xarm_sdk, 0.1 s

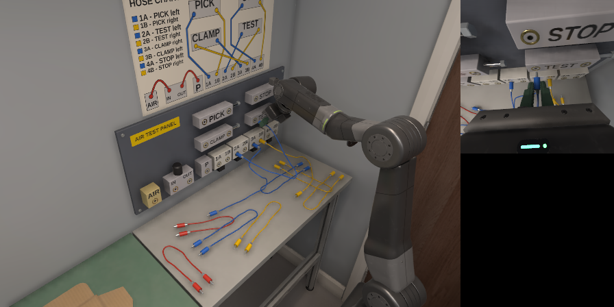R 673 -173 233, 62 0 -79, 0 -100 0, 13. Base. Camera 33 640 804, 58 -58 -57, -70 -71 0
arm.set_servo_cartesian([673.3, -172.5, 233.3, 179.8, -38.0, 0.4])
arm.set_gripper_position(97)
base.move(0.0, 0.0, 0.0)

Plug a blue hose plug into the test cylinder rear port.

arm.set_servo_cartesian([673.3, -172.5, 233.3, 179.8, -37.9, 0.4])
arm.set_gripper_position(0)
base.move(-0.1, 0.0, 0.0)
